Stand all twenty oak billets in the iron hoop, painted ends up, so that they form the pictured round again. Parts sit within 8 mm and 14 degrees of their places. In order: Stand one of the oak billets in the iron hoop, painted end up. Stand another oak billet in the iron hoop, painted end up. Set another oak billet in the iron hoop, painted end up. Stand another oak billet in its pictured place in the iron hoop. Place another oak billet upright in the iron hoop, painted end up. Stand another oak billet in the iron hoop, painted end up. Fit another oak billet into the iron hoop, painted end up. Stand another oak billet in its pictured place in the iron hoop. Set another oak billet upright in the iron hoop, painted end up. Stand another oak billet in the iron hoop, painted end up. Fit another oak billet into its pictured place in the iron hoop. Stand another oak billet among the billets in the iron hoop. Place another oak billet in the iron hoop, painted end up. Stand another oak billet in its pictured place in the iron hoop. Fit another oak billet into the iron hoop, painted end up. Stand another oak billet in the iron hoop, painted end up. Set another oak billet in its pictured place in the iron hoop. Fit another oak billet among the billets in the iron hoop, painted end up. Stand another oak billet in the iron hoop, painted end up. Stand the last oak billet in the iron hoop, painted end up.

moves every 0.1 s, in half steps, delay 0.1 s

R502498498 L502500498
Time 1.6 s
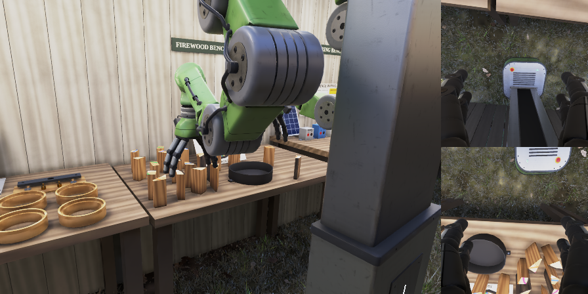C514 R546557502500600500420500440126t518426647i518574647m482574647r482426647e581522439 L479566446500600500580500560126t518574647i518426647m482426647r482574647e504524376

B502499499
L500498498 B508496495
R500500500 B517493489
B525489484
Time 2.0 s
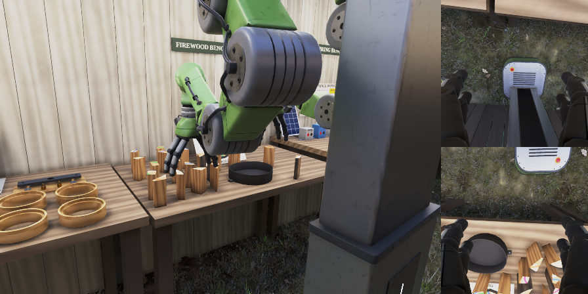C514 R547556505500600501419500441126t518426647i518574647m482574647r482426647e581522443 L479566450500600501581500559126t518574647i518426647m482426647r482574647e503524381

B532485480
B539482475
B545479471
B550477468
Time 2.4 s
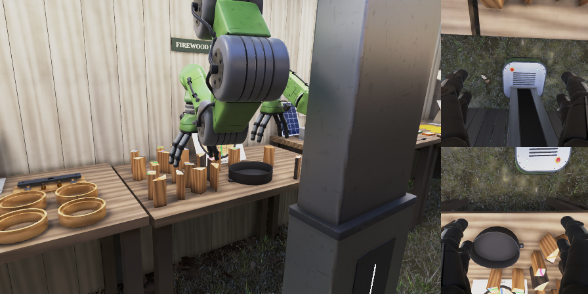C514 R552557524500600500415500447126t518426647i518574647m482574647r482426647e581522459 L480566474500600500585500553126t518574647i518426647m482426647r482574647e499524403

L502500502 B553475466
B555474464
B557472463
B558472463
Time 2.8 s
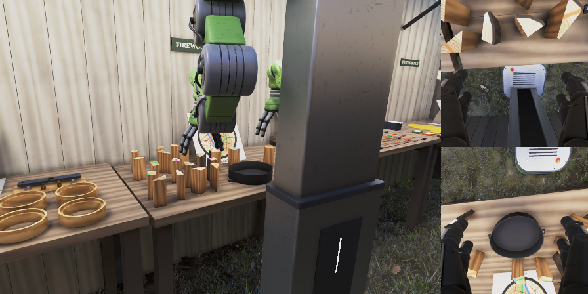C514 R562557550500600500410500457126t518426647i518574647m482574647r482426647e584522482 L485566509500600500590500543126t518574647i518426647m482426647r482574647e496524436

B558473463
B555475465
B551476467
B547477470
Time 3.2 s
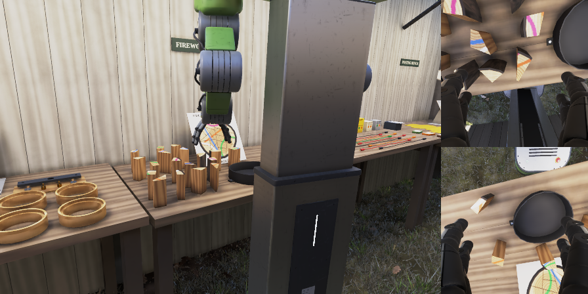C514 R575557576500600500406500467126t518426647i518574647m482574647r482426647e589522505 L494566543500600500594500533126t518574647i518426647m482426647r482574647e497524468

B542480473
B537483476
B530487481
B522490486
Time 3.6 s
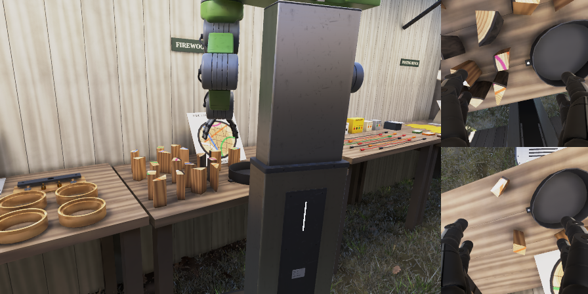C514 R585557592500600500404500474126t518426647i518574647m482574647r482426647e594522520 L502566565500600500597500526126t518574647i518426647m482426647r482574647e500524490

B514494491
hold
hold
hold
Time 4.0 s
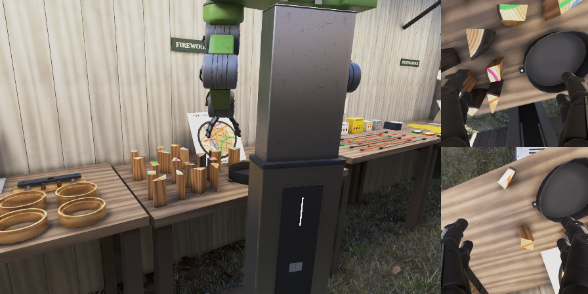C514 R587557595500600500403500475126t518426647i518574647m482574647r482426647e595522523 L504566569500600500597500525126t518574647i518426647m482426647r482574647e500524495

hold
hold
hold
hold
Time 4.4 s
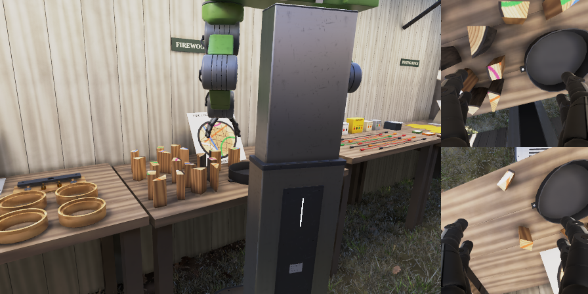C514 R587557595500600500403500475126t518426647i518574647m482574647r482426647e595522523 L504566569500600500597500525126t518574647i518426647m482426647r482574647e500524495

hold
hold
hold
R500496498 L500496498
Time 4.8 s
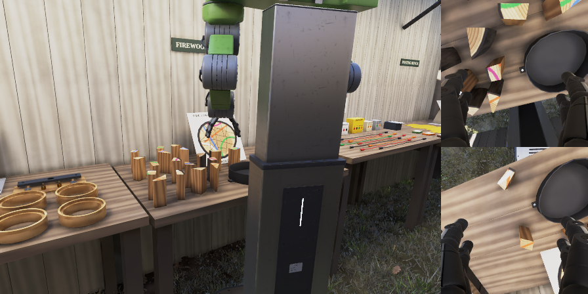C514 R587557595500600500403500475126t518426647i518574647m482574647r482426647e595522523 L504566569500600500597500525126t518574647i518426647m482426647r482574647e500524495

R500488500e500488502 L500488500e500488502
R500480500e500480500 L500480500e500480500
R500482498e500482500 L500482498e500482500
hold
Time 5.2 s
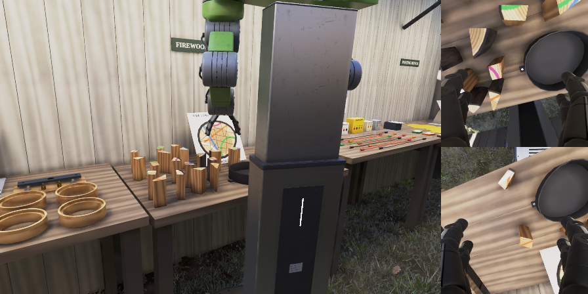C514 R587554595500600500403500475126t518426647i518574647m482574647r482426647e595519524 L504563569500600500597500525126t518574647i518426647m482426647r482574647e500521495

hold
hold
hold
R502500498 L498504500500494500500t500498500i500502500m500502500r500498500
L496508500500490500500t500493500i500507500m500507500r500493500
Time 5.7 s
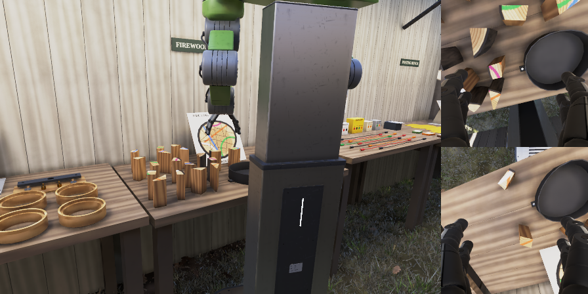C514 R587554595500600500403500475126t518426647i518574647m482574647r482426647e595519524 L504563569500600500597500525126t518574647i518426647m482426647r482574647e500521495

L498506500t500488500i500512500m500512500r500488500
Lt500489500i500511500m500511500r500489500
Lt500491500i500511500m500511500r500489500
Lt500494500i500511500m500511500r500489500
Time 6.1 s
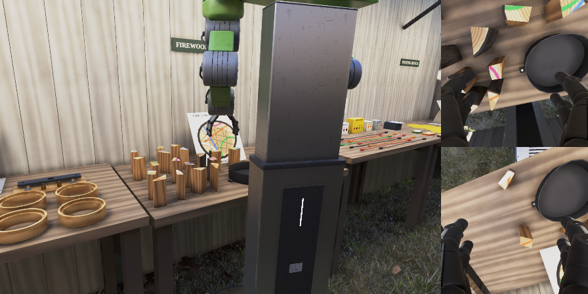C514 R587554595500600500403500475126t518426647i518574647m482574647r482426647e595519524 L503564570500600500596500529107t518561647i518439647m482439647r482561647e500522496

Lt500495500i500511500m500511500r500489500
Lt500495500i500511500m500511500r500489500
Lt500494500i500511500m500511500r500489500
R501498496 L500498496t500492500i500511500m500511500r500489500
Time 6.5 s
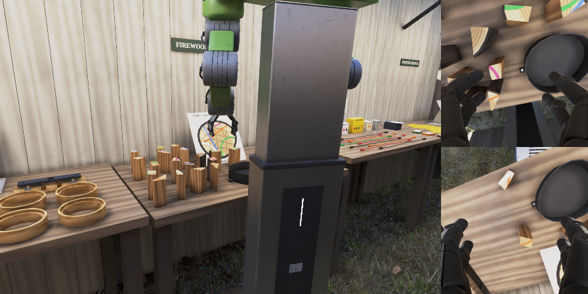C514 R587554595500600500403500475126t518426647i518574647m482574647r482426647e595519524 L503564570500600500596500529087t518554647i518451647m482451647r482549647e500522495

Lt500491500i500512500m500512500r500488500
Lt500491500i500512500m500512500r500488500
R500498498 Lt500491500i500511500m500511500r500489500
Lt500492500i500505500m500505500r500495500
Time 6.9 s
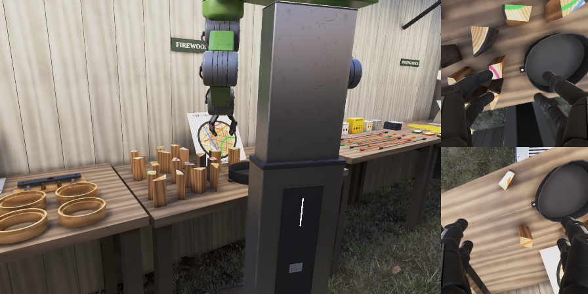C514 R587554595500600500403500475126t518426647i518574647m482574647r482426647e595519523 L503564569500600500596500529063t518544647i518465647m482465647r482535647e500522495

Lt500490500i500504500m500504500r500496500
Lt500499499i500503499m500503499r500497499
Lt500491498i500517496m500517496r500483496
Lt500497500i500501500m500501500r500499500
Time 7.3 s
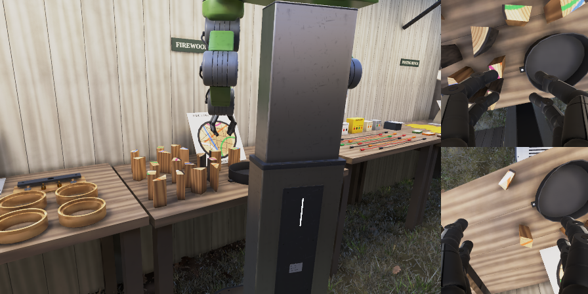C514 R587554595500600500403500475126t518426647i518574647m482574647r482426647e595519523 L503564569500600500596500529049t518536647i518471646m482471646r482529646e500522495

Lt500496501
R500498500 L496508500t500498501
R499498508 L489528507
R497500525 L478550517
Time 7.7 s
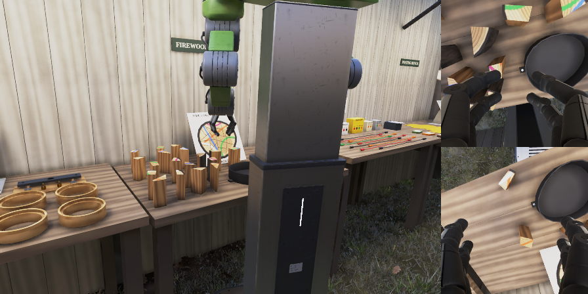C514 R587553595500600500403500475126t518426647i518574647m482574647r482426647e595519524 L502566570500600500596500529043t518531647i518472647m482472647r482528647e500524496

R494500551 L465566526
R493500571 L452562538
R494500583500502500500 L441538548
R510498583502506500500e497486575 L438518550
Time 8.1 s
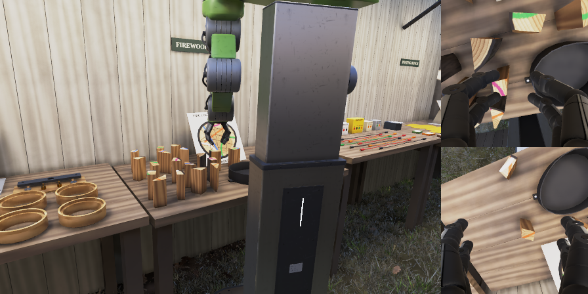C514 R586554607500600499403500475126t518426647i518574647m482574647r482426647e594518539 L494579577500600499596500529043t518530647i518471647m482471647r482529647e499529503

R537498570502512500500e507478560 L445504543
R570502546502520500500e519484540 L458498531
R609504519504530500500e530496518 L468496520502498502500
R632504494504536500500e538504501 L475496513502488502500
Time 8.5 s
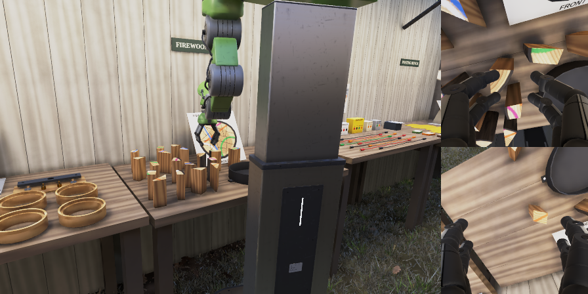C514 R597554621500600499401500487126t518426647i518574647m482574647r482426647e597514548 L483580586500600499596500529043t518530647i518471647m482471647r482529647e496528511

R644504478502540500500e542504495 L480496515502474502500
R645506466500542500500 L480498517502456502500
R644506456500542498500 L476500517502434502500
R637506447500540498500 L476500517504418501500
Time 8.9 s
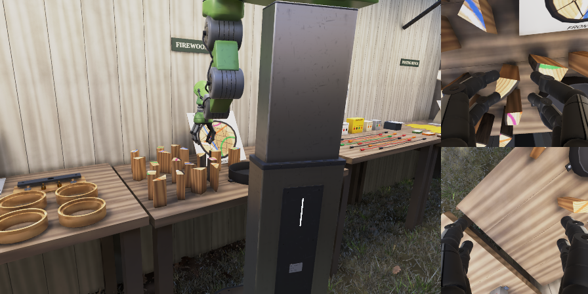C514 R628556616499600500402499517126t518426647i518574647m482574647r482426647e607515546 L478580590500600500585500553043t518530647i518471647m482471647r482529647e495529516

R633506435500540498500 L478498517504408503500
R628504424500542498500 L478498515502406504500
R620506415500540498500 L478498515502406504500
R602506415500536498500 L476498515500406504500
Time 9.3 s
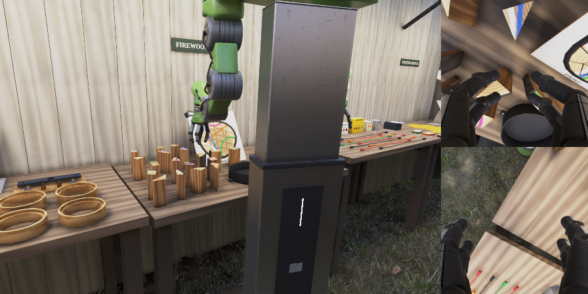C514 R657557602499600500412499547126t518426647i518574647m482574647r482426647e615517541 L473580594497600501532500595043t518530647i518471647m482471647r482529647e493531520

R580504426500530496500 L478498517500406504500
R554502445498522496500 L476500517500406504500
R528500466498512498500 L476500517499408504500
R510498485 L476500517498408502500
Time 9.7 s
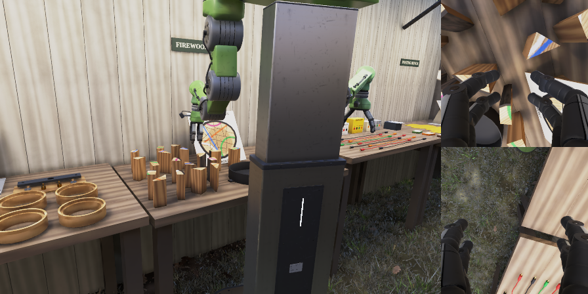C514 R673559588500600500423500563126t518426647i518574647m482574647r482426647e619518538 L468580598494600498462500592043t518530647i518471647m482471647r482529647e491531527

L476498517498406502500
L476498517498406502500
L476498517496406502500
R500500496 L476498515496408502500
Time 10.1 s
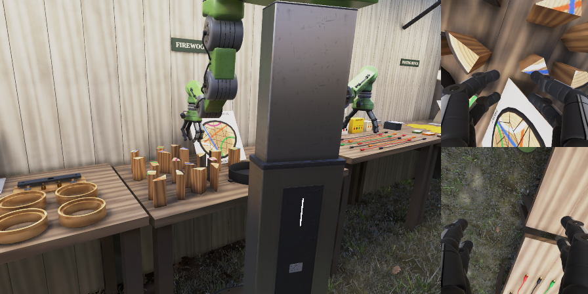C514 R674559587500600500423500564126t518426647i518574647m482574647r482426647e619517538 L463580602496600492411500545043t518530647i518471647m482471647r482529647e487529535

R500500496500502500500 L476498515498408500500
L476498515498408500500
L476498515496408500500
L474500515496408499500
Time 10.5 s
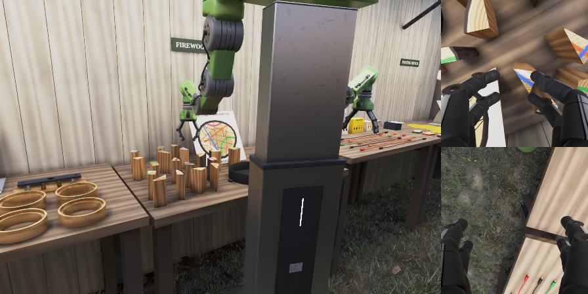C514 R674559587500600500423500564126t518426647i518574647m482574647r482426647e619518538 L458580606503599488403500476043t518530647i518471647m482471647r482529647e482527542

L474498515498408498500
L476498515500408498500
L476498515500410498500
R500498498 L476498515500410498500
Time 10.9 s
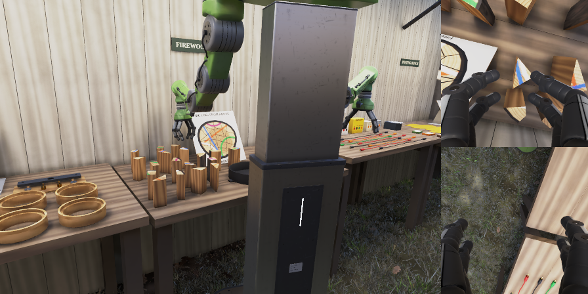C514 R674559587500600500423500564126t518426647i518574647m482574647r482426647e619518537 L453580610512599491441500419043t518530647i518471647m482471647r482529647e476525545

L475498513500410496500
L477498513500410496500
L476498515501410496500
L478498515501410496500
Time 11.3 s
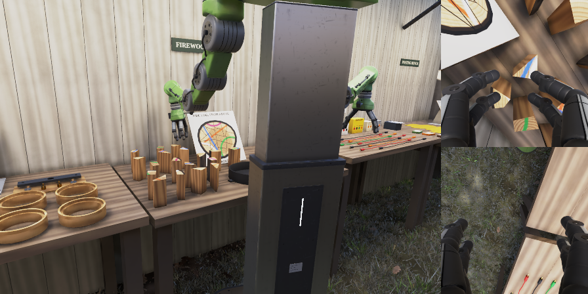C514 R674559587500600500423500564126t518426647i518574647m482574647r482426647e619518538 L448580614518598501506500400043t518530647i518471647m482471647r482529647e472525545

L477498513502412498500
L477500513502422498500
L477500513502438498500
L480498515502458500500
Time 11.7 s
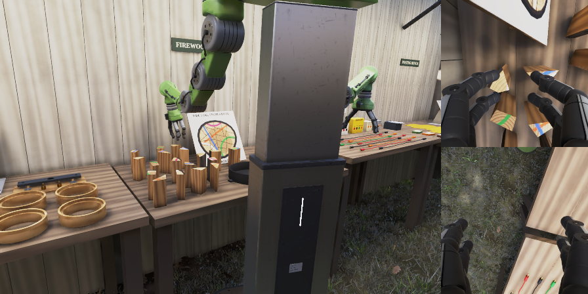C514 R674559587500600500423500564126t518426647i518574647m482574647r482426647e619518538 L443580618516598512562500422043t518530647i518471647m482471647r482529647e471526544

L480498515502476500500
L483498510502490500500
hold
hold
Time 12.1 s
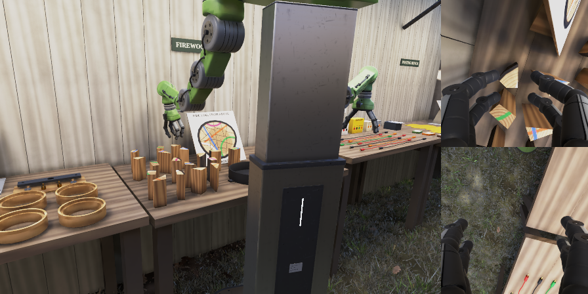C514 R674559587500600500423500564126t518426647i518574647m482574647r482426647e619518538 L439580621514598515574500433043t518530647i518471647m482471647r482529647e469525545

hold
L498514500t500499500i500501500m500501500r500499500
L496530500t500495498i500507498m500507498r500493498
L494536501t500497500i500502500m500502500r500498500
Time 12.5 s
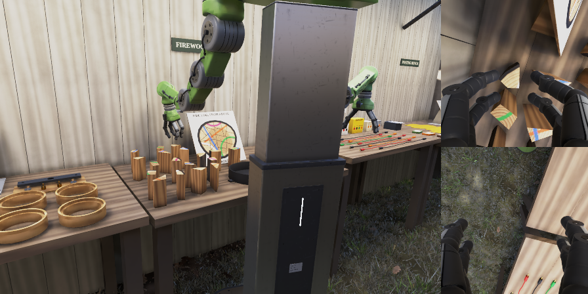C514 R674559587500600500423500564126t518426647i518574647m482574647r482426647e619518538 L438582621514598515574500433042t518529647i518471647m482471647r482529647e469524545

L494536501t500495499i500506499m500506499r500494499
L498534500t500491498i500513497m500513497r500487497
L500534498t500500501i500499500m500499500r500501500
L500530498t500503501
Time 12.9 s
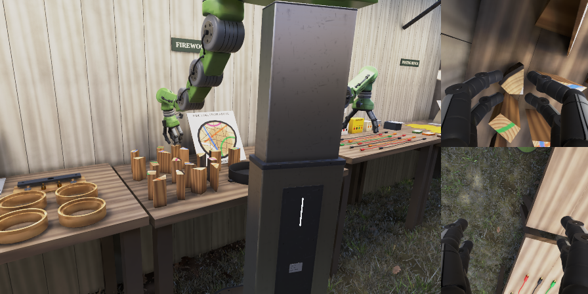C514 R674559587500600500423500564126t518426647i518574647m482574647r482426647e619518538 L438590622514598515574500433024t518521645i518481645m482481645r482519645e468524546

L500528498t500501501i500498502m500496502r500504502
L500518498t500496500m500498501r500502501
L500504498m500499501r500501501
Lt500496500i500505500
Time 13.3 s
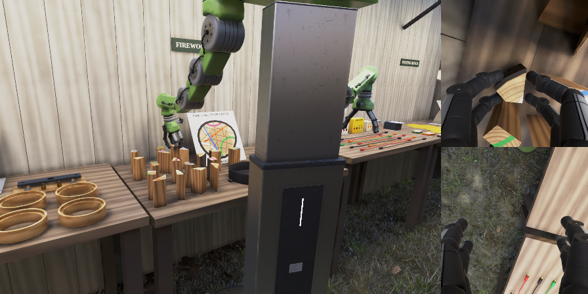C514 R674559587500600500423500564126t518426647i518574647m482574647r482426647e619518538 L438595622514598515574500433027t518522646i518478647m482476646r482524646e468523546

L500498496500498500500t500496500i500501500
Lt500496500
Lt500495500i500499500
Lt500498500i500505499m500505499r500495499
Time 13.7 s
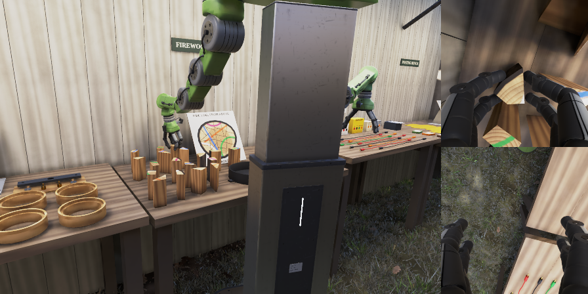C514 R674559587500600500423500564126t518426647i518574647m482574647r482426647e619518538 L438595622514598515575500433022t518518647i518479647m482475647r482525647e468524546

Lt500494497i500514495m500514496r500487496
Lt500489495i500522491m500522492r500480493
Lt500486494i500521491m500521492r500480493
Li500519492
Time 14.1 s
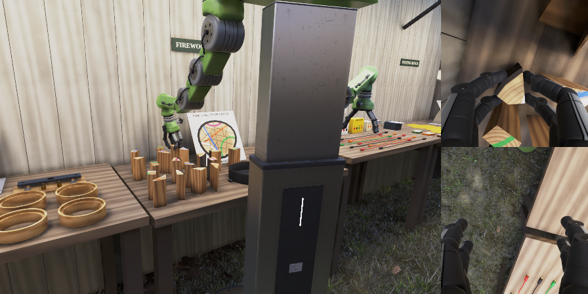C514 R674559587500600500423500564126t518426647i518574647m482574647r482426647e619518538 L437596622514598515575500433017t518517646i518483646m482479646r482521646e468524546

hold
Lr500482493
hold
L500494498
L500480498
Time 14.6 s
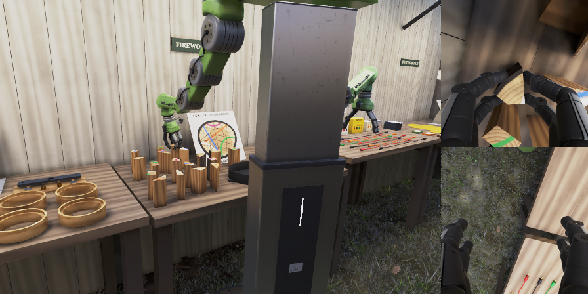C514 R674559587500600500423500564126t518426647i518574647m482574647r482426647e619518538 L437595622514598515575500433017t518516646i518483645m482479646r482520646e468524546

L500460498
L502420498
L501386496500502500500
L507372493500506500500
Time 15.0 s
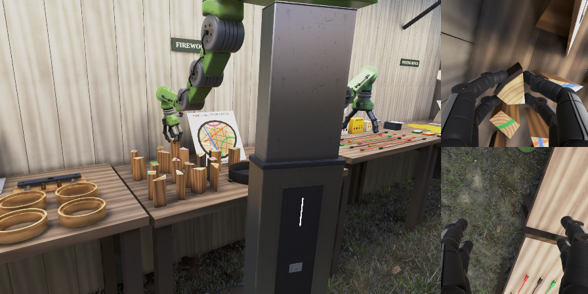C514 R674559587500600500423500564126t518426647i518574647m482574647r482426647e619518538 L438579622514598516574501433017t518516646i518483645m482479646r482520646e468524545

L517380488500514500500
L535420475498532498500
L552458463498550498500
L567484453498564498500
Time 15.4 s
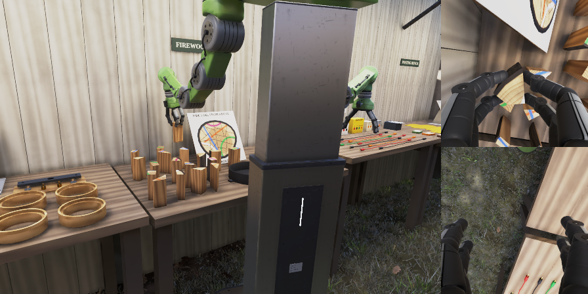C514 R674559587500600500423500564126t518426647i518574647m482574647r482426647e619518538 L445561617517598513557501418017t518516646i518483645m482479646r482520646e471523545

L574494447498574500500
L578500446500578500500
L580500446498578498500
L580500444498580498500
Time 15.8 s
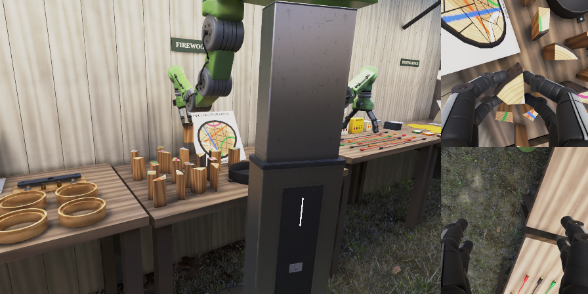C514 R674559587500600500423500564126t518426647i518574647m482574647r482426647e619518538 L461561606520598502505501400017t518516646i518483645m482479646r482520646e479523538

L580500444498582498500
L580500444498584500500
L580500444498584500500
L578500446498586500500
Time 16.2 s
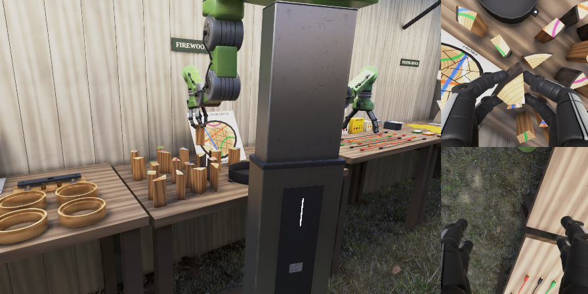C514 R674559587500600500423500564126t518426647i518574647m482574647r482426647e619518538 L479561594517598490446501416017t518516646i518483645m482479646r482520646e490517528

L578500446498588498500
L580500444498590498500
L579502442498592500500
L579502442498592500500
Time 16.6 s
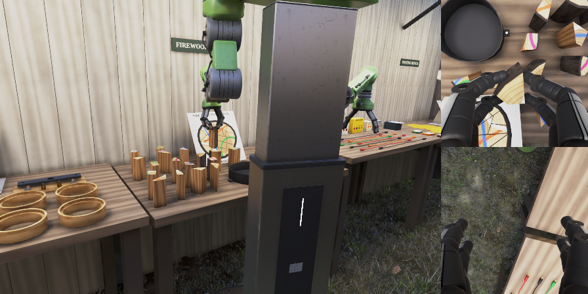C514 R674559587500600500423500564126t518426647i518574647m482574647r482426647e619518538 L496561582506598482405500468017t518516646i518483645m482479646r482520646e498512517

L580502444498592500500
L556504461498566498500t500486494i500518493m500519493
L522502483500530498500
hold
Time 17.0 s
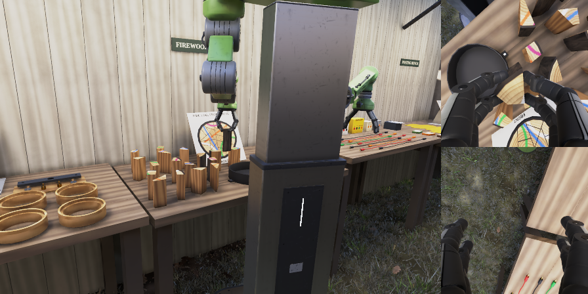C514 R674559587500600500423500564126t518426647i518574647m482574647r482426647e619518538 L508561574496598481401499516017t518516646i518483646m482479646r482520646e502513510

hold
L498500498498498498500
hold
hold
